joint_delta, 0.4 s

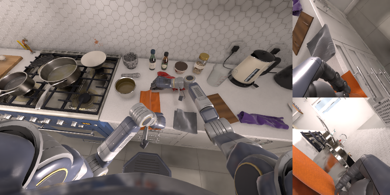R joints 17 42 -44 45 105 -71 -107, 555 12 499, 15 60 -78, -9 80 60, 0, tips 14 43 123, 17 52 124, 6 45 63, -10 43 56, -22 42 51. L joints -26 2 -17 115 6 -92 -46, 306 -11 496, 22 27 -94, -10 96 26, 0, tips 15 -41 125, 24 -49 125, 8 -49 127, -10 -43 56, -22 -42 51. Torso joints 724. Base. Head 6 57. Camera 103 7 1095, 54 5 -84, 10 -100 0

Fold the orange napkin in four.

R500502524435524467441500t503514493i503485492m500500500r500500500l500500500 L472535474435469512533500t502475490i497510495m497512493r500500500l501501501 B500500500
